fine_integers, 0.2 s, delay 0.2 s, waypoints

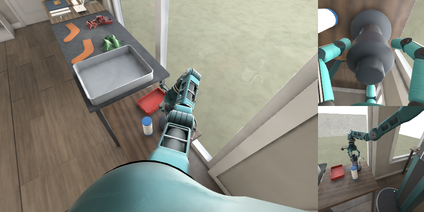R 543 -204 165, 0 0 -100, -2 -100 0, 85, tips 0 -51 152, 44 25 152, -44 26 152. Base. Head -14 55. Camera 100 -18 875, 56 -14 -82, -24 -97 0
54314,-20350,16548,-31374,283,19,8509,0,-5105,15204,4367,2521,15206,-4423,2553,15205,0,0,0,-2427,9597

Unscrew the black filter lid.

54247,-20410,16545,-29002,12008,41,8552,0,-5124,15204,4387,2567,15208,-4393,2521,15208,25,0,-10,-2429,9597
